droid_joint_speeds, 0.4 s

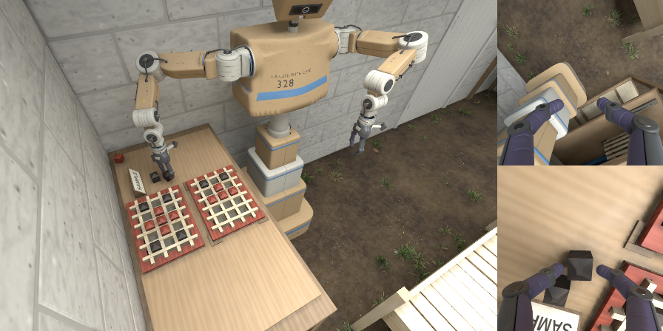R joints 90 125 -125 102 -56 -7 46, 25 -609 850, 0 0 -100, 94 34 0, 45, tips 0 -31 146, 0 30 146. L joints 105 14 -112 102 -69 10 -31, 367 143 977, 0 0 -100, 88 -47 0, 45, tips 0 31 146, 0 -31 146. Torso joints 572. Base. Camera 874 -635 1718, -61 32 -73, 45 89 1

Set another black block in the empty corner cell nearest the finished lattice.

[0.00, 0.00, -0.01, 0.00, 0.00, 0.00, 0.00, 0.72, 0.000, 0.015, 0.000, 0.000, -0.014, 0.000, 0.00, 0.00, 0.00, 0.00, 0.00, 0.00, 0.00, 0.64, 0.000, 0.000, 0.000, 0.000, 0.000, 0.000, 0.000, 0.000, 0.000, 0.000]
